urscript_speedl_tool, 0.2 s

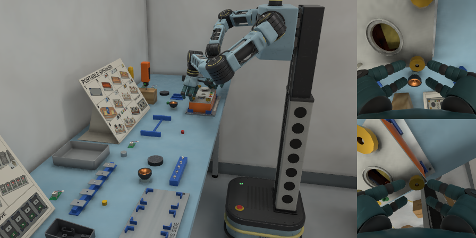R 210 534 1709, 10 99 -10, 74 0 68, 35, tips 19 -26 110, 19 26 110, -19 25 110, -19 -25 110. L 49 534 1535, -13 99 4, -33 0 -95, 34, tips 19 25 110, 19 -26 110, -19 -25 109, -19 25 109. Base. Camera 597, 0 39 92, 100 1 0

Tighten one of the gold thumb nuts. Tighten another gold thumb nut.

speedl(in_tool([0.000, 0.000, 0.000, 0.00, 0.00, 0.00]), a=5) # right
rq_move(186) # right
set_thumb([0.000, 0.019, -0.002]) # right
set_index([0.000, -0.024, -0.009]) # right
set_middle([0.000, -0.023, -0.006]) # right
set_ring([0.000, 0.021, -0.005]) # right
speedl(in_tool([0.000, 0.000, 0.000, 0.00, 0.00, 0.00]), a=5) # left
rq_move(186) # left
set_thumb([0.000, -0.015, -0.005]) # left
set_index([0.000, 0.020, -0.005]) # left
set_middle([0.000, 0.024, 0.002]) # left
set_ring([0.000, -0.022, 0.002]) # left
set_base([0.000, 0.000, 0.00])
